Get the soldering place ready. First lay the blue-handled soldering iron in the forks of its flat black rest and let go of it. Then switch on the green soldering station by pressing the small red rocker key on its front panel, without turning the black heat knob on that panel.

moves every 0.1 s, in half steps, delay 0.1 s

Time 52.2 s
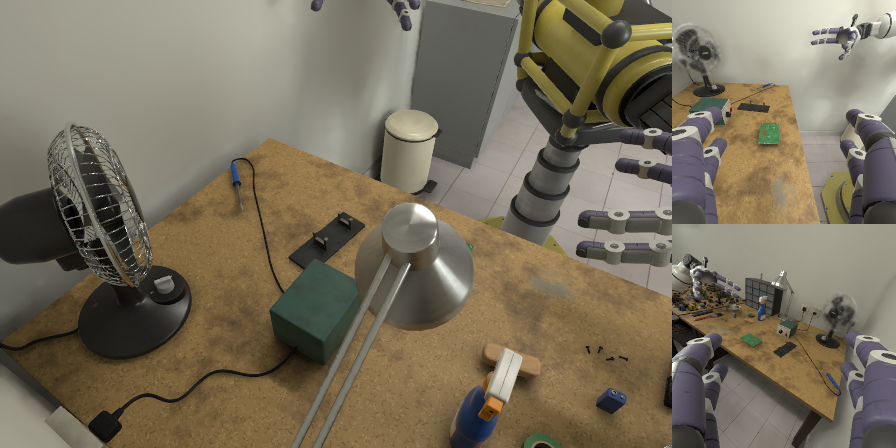C546 R520593521494524403402481501202t529383735i529616735m471616735r471384735e601547689 L614613371425532558559494580202t530617735i529383734m471383734r471617734e760667344

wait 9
L498500501t500499500i500501500m500501500r500499500
L488502508502498496500t500488500i500512500m500512500r500488500
L472502516502494490500i500512500m500512500r500488500
L450504528507490483500t500489500i500511500m500511500r500489500
L432506538509486479500t500494500i500511500m500511500r500489500
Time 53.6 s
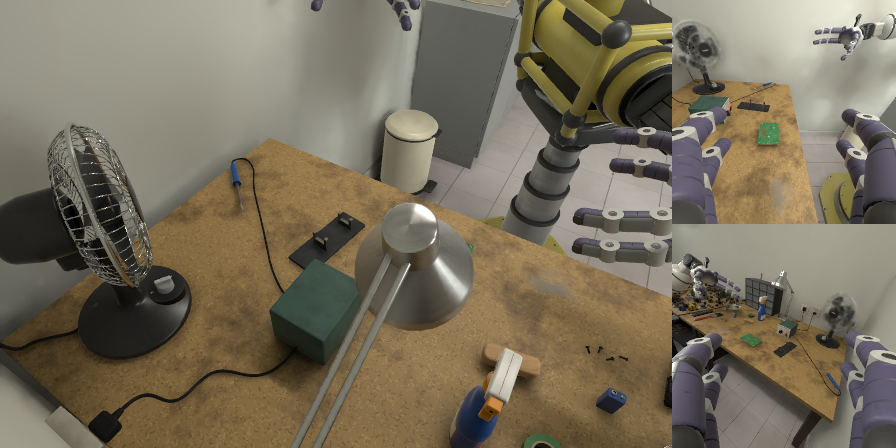C546 R520593521494524403402481501202t529383735i529616735m471616735r471384735e601547689 L610613373425534556557490582186t530606735i529395735m471395735r471605735e760661340

L419508544510482475500t500495500i500511500m500511500r500489500e469420452
L410508549512478474500t500495500i500511500m500511500r500489500e457412447
L404508548512476474500t500493500i500511500m500511500r500489500e443412443
L403510550513476475500t500492500i500511500m500511500r500489500e428412444
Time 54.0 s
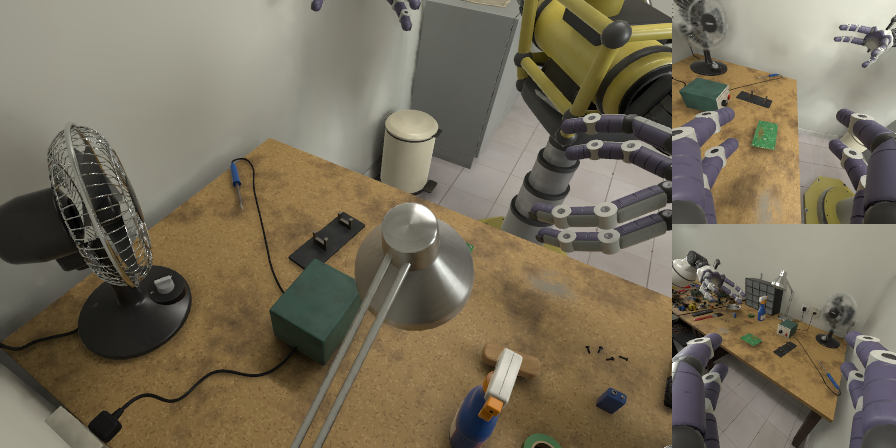C546 R520593521494524403402481501202t529383735i529616735m471616735r471384735e601547689 L592616382426545550542473587166t530598735i529407735m471407735r471593735e750642329

L401512548514474477500t500492500i500511500m500511500r500489500e413422445
L398514551516474478500t500492500i500511500m500511500r500489500
L399514548516472478500t500491500i500512500m500512500r500488500
L400514547516472481500t500491500i500512500m500512500r500488500
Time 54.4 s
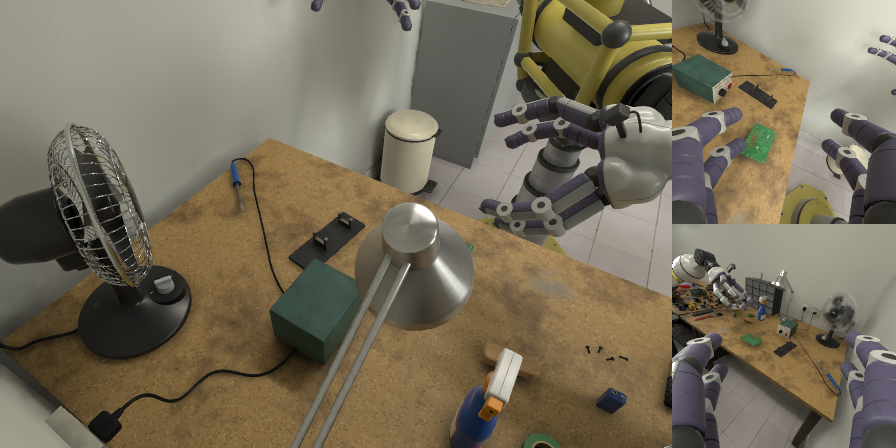C546 R520593521494524403402481501202t529383735i529616735m471616735r471384735e601546689 L574618390427553543523460589145t530589735i529419735m471419735r471581735e734629320

L400516547517474483500t500491500i500512500m500512500r500488500
L400518547517474483500t500491500i500512500m500512500r500488500
L396520545518472481500t500490500i500512500m500512500r500488500
L399520545517472483500t500490500i500512500m500512500r500488500
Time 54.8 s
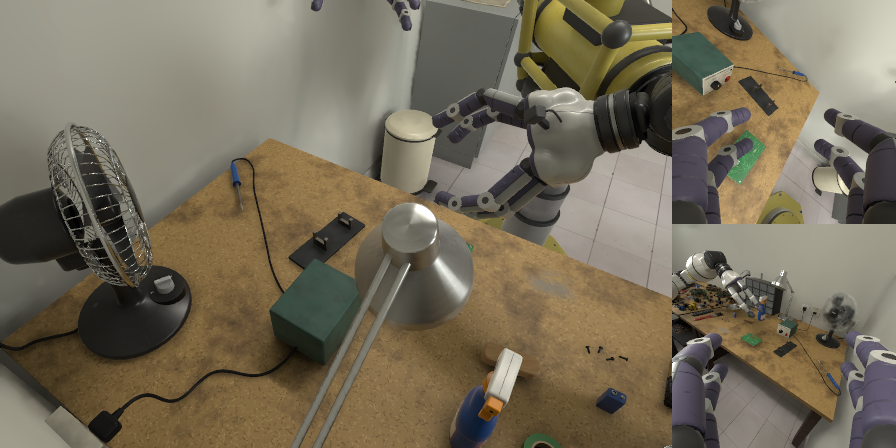C546 R520592521494524403402481501202t529383735i529616735m471616735r471384735e601546688 L554622399429560536499447585119t530578735i529433735m471433735r471567735e705620312

L399520545517470483500t500491500i500512500m500512500r500488500
L396520545517470483500t500489500i500512497m500512497r500488497e350488510
L399522545517470483500t500488500i500512490m500512490r500488490e358488517
L402522545517470486500t500488499i500511484m500511484r500489484e365486527
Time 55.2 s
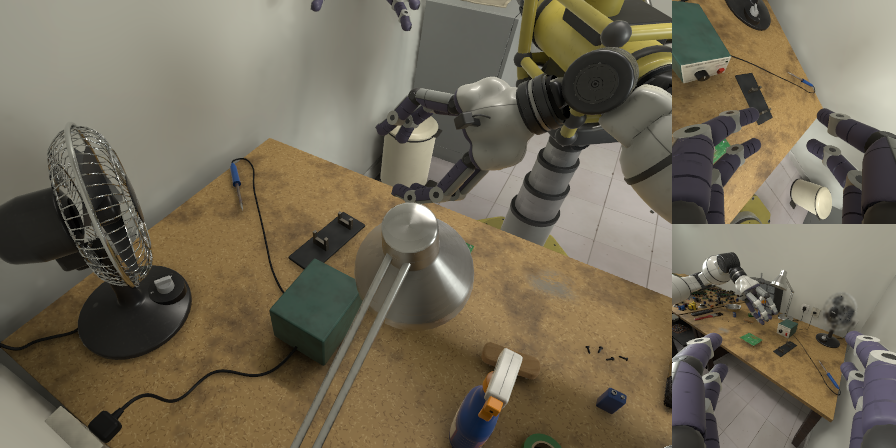C546 R519593521494524403402481501202t529383735i529616735m471616735r471384735e601546688 L533627408431566530474439574092t530565735i529448734m471448734r471552734e673617311

L403526547517470486500t500488499i500512479m500512479r500488479e373492530
L399528548517470486500t500488492i500511485m500511485r500489485e372492539
L400528549517470486500t500489488i500509492m500509492r500491492e376492546
L403528547515470484500t500489483i500503498m500503498r500497498e382494549
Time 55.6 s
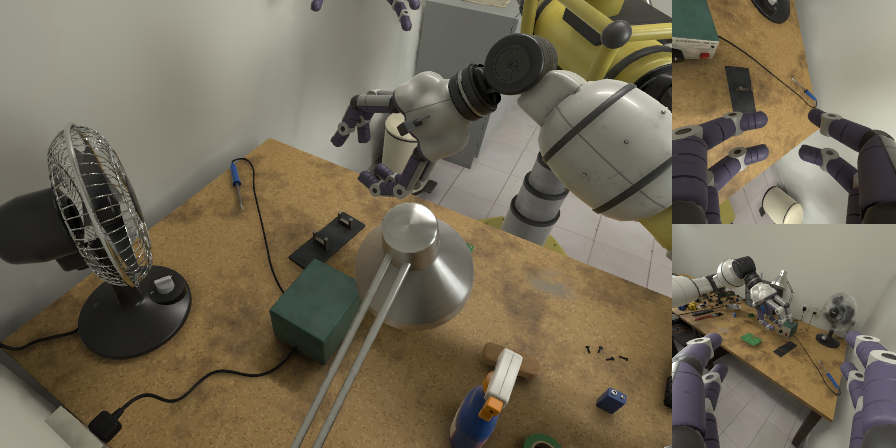C546 R519592521494524403402481501202t529383735i529616735m471616735r471384735e601546688 L510633418435572525449435556056t529547730i529466711m471466711r471534711e638614320

L404528548515468484500t500487483i500503500m500503500r500497500e385496554
L404528551515468487500t500489488e392492559
L405532553514468485500t500495498i500503499m500503499r500497499
L405532553512468487500t500498501i500512495m500512495r500488495
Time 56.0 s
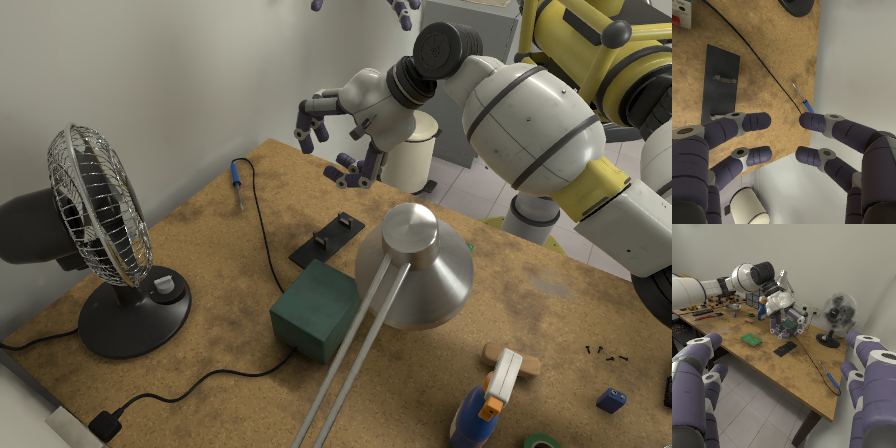C546 R519593521494524403402481501202t529383735i529616735m471616735r471384735e601546688 L490640428440578520430437535037t529532711i529469711m471469711r471531711e615613332

L405534555512466487500t500497498i500502499m500502499r500498499
L406536557512466487500t500498497i500498501m500498501r500502501
L409534557512466487500
L411534559509466487500t500501500
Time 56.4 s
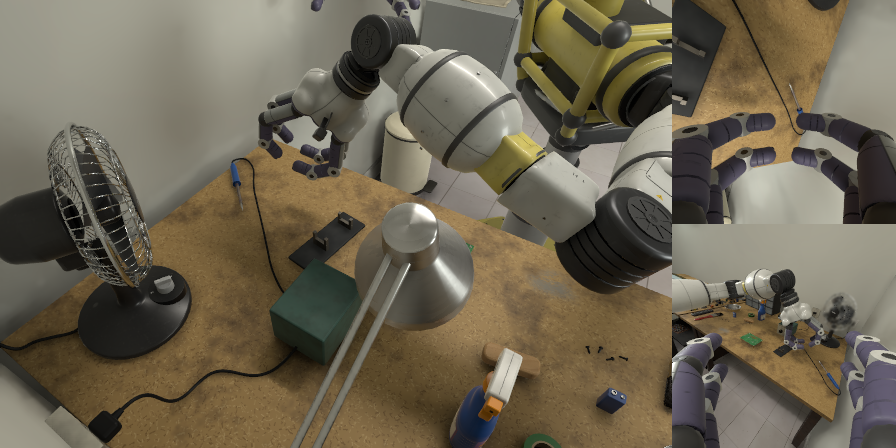C546 R520593521494524403402481501202t529383735i529616735m471616735r471384735e601546688 L471647439447583515417445511032t529529710i529472710m471472710r471528710e594613350

Re500502503 L412536560508466488500e417490603
L413536562508466488500
L419534559506466489500i500499500r500501500
L428532557502468490500m500499500
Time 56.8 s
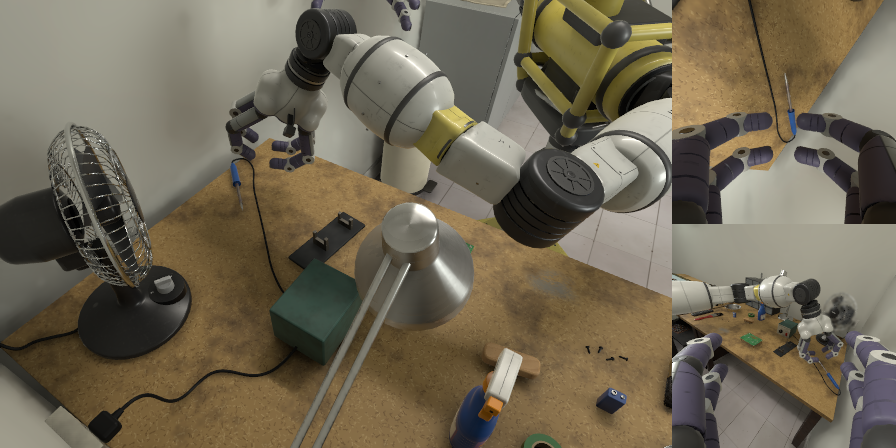C546 R520592521494524403402481501202t529383735i529616735m471616735r471384735e601546688 L454654450455589510411456487034t529530711i529470710m471470710r471530710e577611373

L443526544500476494500
L459516532500482497500
L473510518500488500500
L484506512500492503500
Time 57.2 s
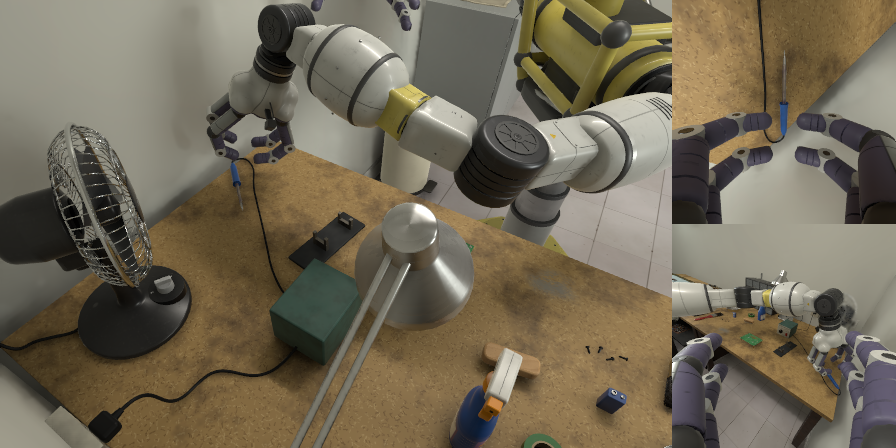C546 R520592521494524403402481501202t529383735i529616735m471616735r471384735e601546688 L444659458460592505411463473035t529530710i529470710m471470710r471530710e570610387

L491502505
hold
hold
hold
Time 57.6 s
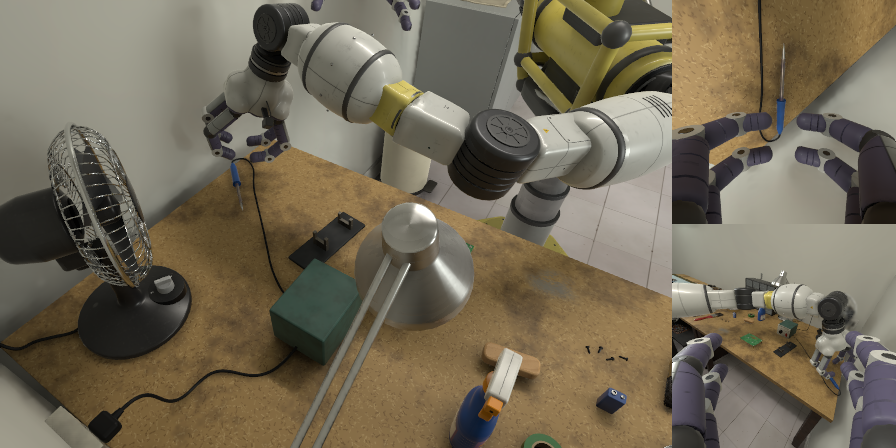C546 R520593521494524403402481501202t529383735i529616735m471616735r471384735e601547689 L442660460460591503412462470035t529530710i529470710m471470710r471530710e569610390

L494510500499500496500t500499500
L487520500496500490500t500496498i500505498m500505498r500495498
L479532503494500481500t500498500i500502500m500503500r500498500
L474538501492498475500t500496499i500506498m500506498r500494498
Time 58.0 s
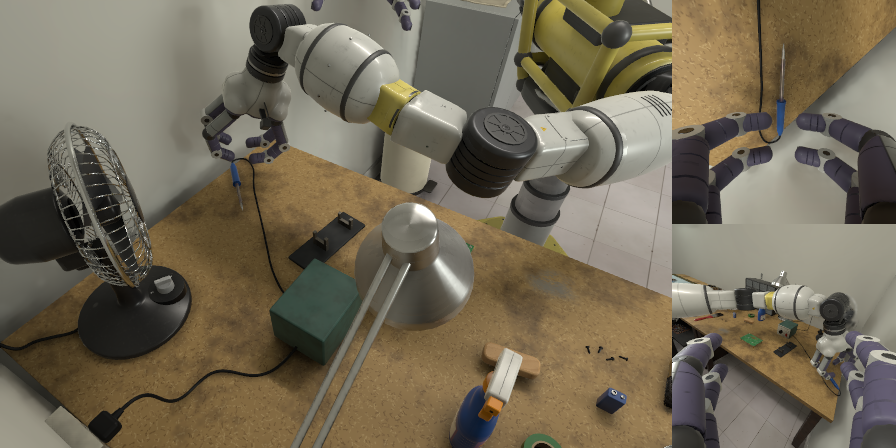C546 R520592521494524403402481501202t529383735i529616735m471616735r471384735e601546689 L441662460463593503411465471034t529529710i529470710m471470710r471530710e567610393

L474540504490498477500t500502501i500499501m500499501r500501501
L476540502490498479500t500497499i500506498m500505498r500494498
L481538503491498487500t500501501i500498502m500498502r500502502
L487538500492498491500m500498501r500502501
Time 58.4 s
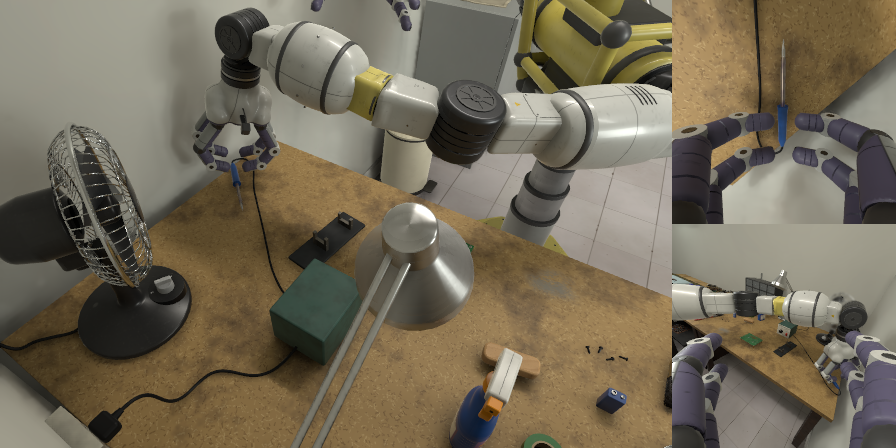C546 R520593521494524403402481501202t529383735i529616735m471616735r471384735e601546688 L436671460482598499406483472026t529527710i529475709m471475709r471525709e560609423

L492540499i500497502
L494538500494500500500
L497532500
L498524501
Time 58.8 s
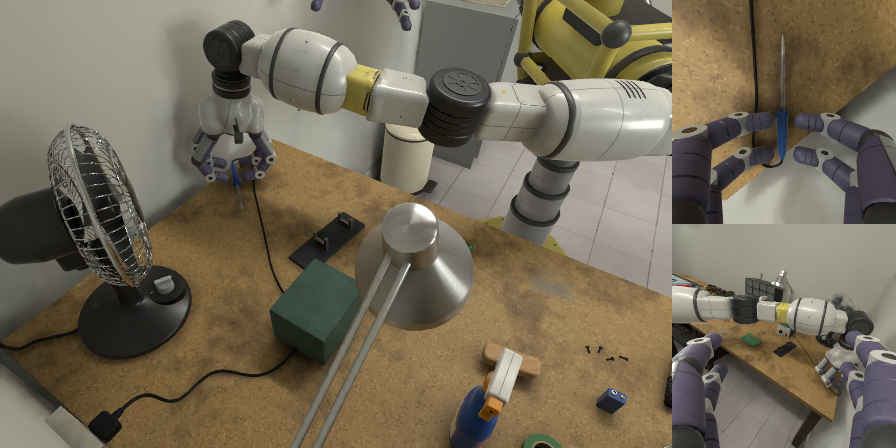C546 R519593521494524403402481501202t529383735i529616735m471616735r471384735e601547689 L435678459486599497405485472030t529528711i529473711m471472710r471528710e559611430

L499512498
hold
L497508500i500499500
L497506500
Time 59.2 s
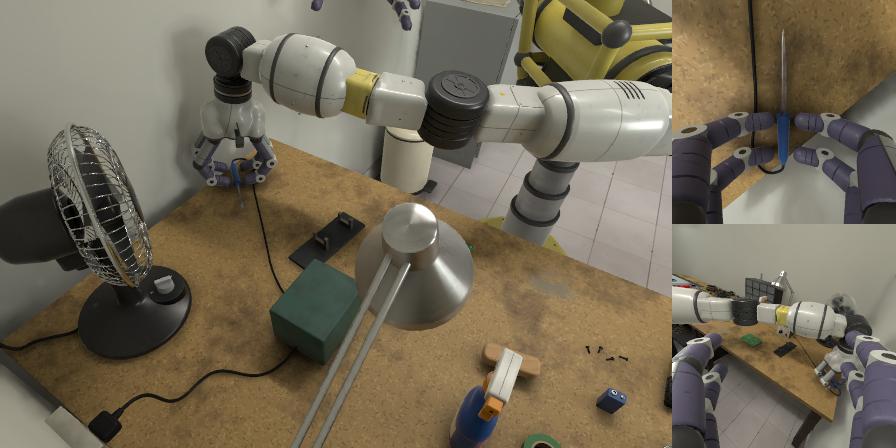C546 R520592521494524403402481502202t529383735i529616735m471616735r471384735e601547689 L435681460486599496405485472029t529528711i529473710m471472710r471528710e559612430

Lt500498500i500500501m500501501r500499500
Lt500495500i500504501m500504501r500495500
Lt500495500
Lt500496500i500504501m500505500r500495500
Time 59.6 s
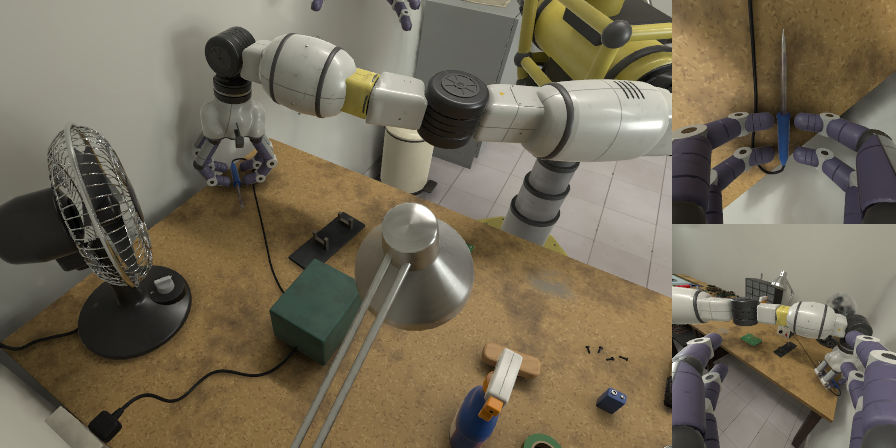C546 R520592521494524403402481501202t529383735i529616735m471616735r471384735e601547689 L435681460486599496405485472027t529526711i529473710m471473710r471527710e559612430

L496506498t500497500i500505500m500505500r500495500
Lt500497500m500505500r500495500
Lt500497500i500505500m500505500r500495500
Lt500497500i500504501m500505500r500499500
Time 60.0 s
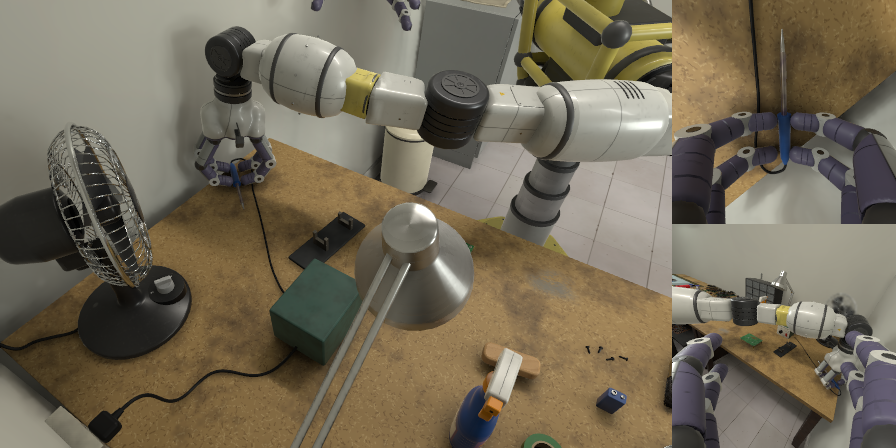C546 R520592521494524403402481501202t529383735i529616735m471616735r471384735e601547689 L435681460486599496405485472018t529521711i529478710m471478711r471521710e559613430

Lt500501500i500499500m500505500r500501500
Li500499500m500505500
Lm500505500
Lm500505500
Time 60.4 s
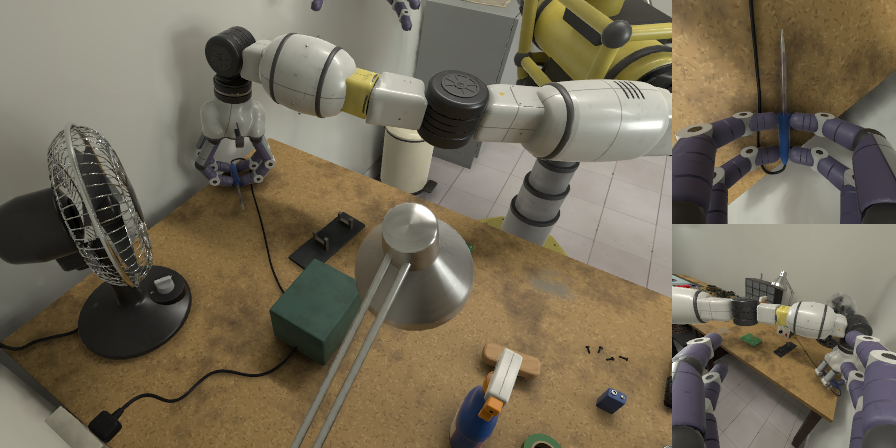C546 R520592521494524403402481502202t529383735i529616735m471616735r471384735e601547689 L435681460486599496405485472017t529521711i529479710m471482711r471520711e559613430

Lt500498499i500502499m500503498r500497498
Lt500495498i500506498m500506496r500492497
Lt500492497i500510496m500509494r500488495
L496496498t500493497i500510496m500510495r500489495
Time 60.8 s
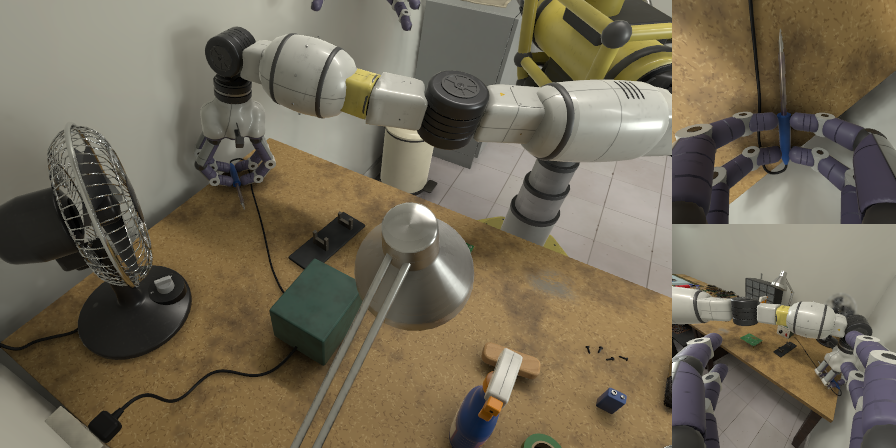C546 R520592521494524403402481502202t529383735i529616735m471616735r471384735e601547689 L435681460486599496405485472014t529519710i529480709m471485710r471520710e559613430

L496480498500498503500m500510495r500489495
L500464497500500506500i500509496
L510454496501504507500t500494497r500489495
L522454492502508509500i500509496
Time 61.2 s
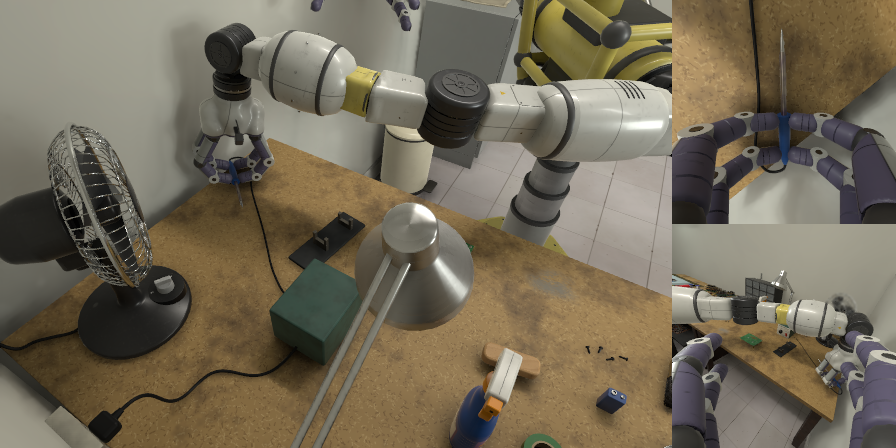C546 R520592521494524403402481501202t529383735i529616735m471616735r471384735e601547689 L435676459483598495406483472012t529518710i529481709m471485710r471519710e560610424

L534458487504512510500
L541460483504514510500
L553458478503518513500
L566456475503522513500
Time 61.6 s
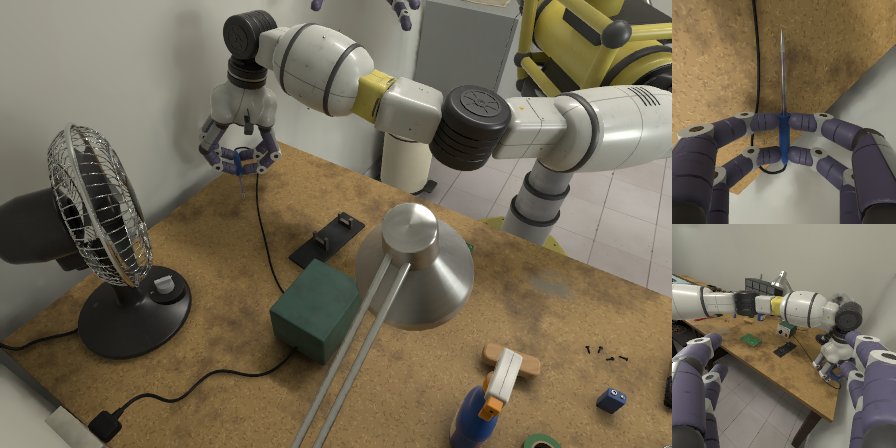C546 R520592521494524403402481502202t529383735i529616735m471616735r471384735e601547689 L441668457474596496406474480012t529518710i529481709m471485710r471519710e565609399

L578456467502526511500
L592464463499532508500
L604476458496536501500
L607490455493538495500
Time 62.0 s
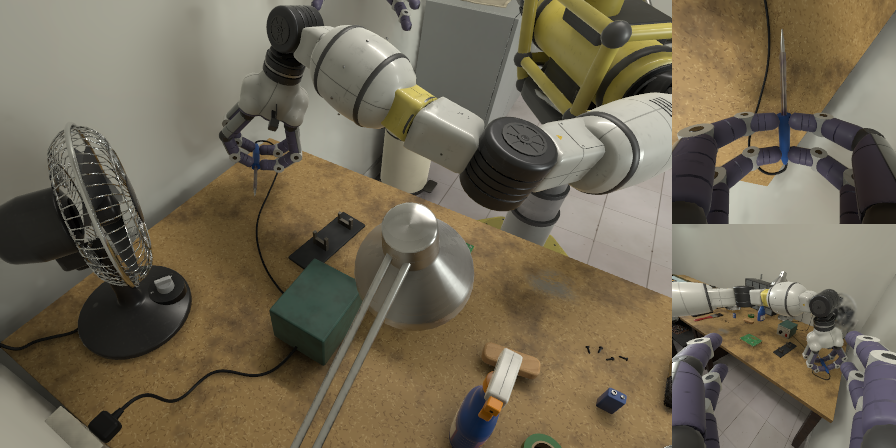C546 R519593521494523403402481502202t529383735i529616735m471616735r471384735e601547689 L455660452463593500407463496012t529518710i529481709m471485710r471519710e574609378

L605500454492538491500
L607510453491538487500
L607514453490538485500
L604516455491536484500
